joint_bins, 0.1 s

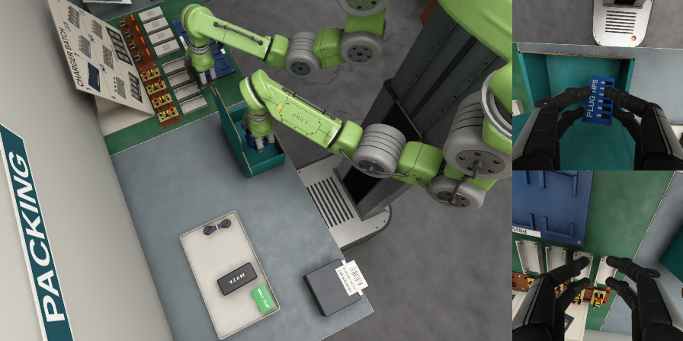R joints 38 -12 53 67 49 -126 -98, 432 -447 905, 14 0 -99, -26 97 -4, 24, tips 18 -20 146, 18 20 147, -18 20 147, -18 -20 147. L joints -52 -14 81 36 45 -126 9, 352 -147 951, 1 -2 -100, -4 100 -2, 17, tips 18 17 144, 18 -16 143, -18 -27 146, -18 29 147. Torso joints 782. Base. Camera 530 280 1886, -13 -33 -93, -92 40 -2

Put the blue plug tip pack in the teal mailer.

128 128 128 128 128 128 128 49 128 128 128 128 128 128 128 128 128 128 128 128 128 132 119 126 123 137 127 34 128 128 128 128 128 128 128 128 128 128 128 128 128 128 128 128
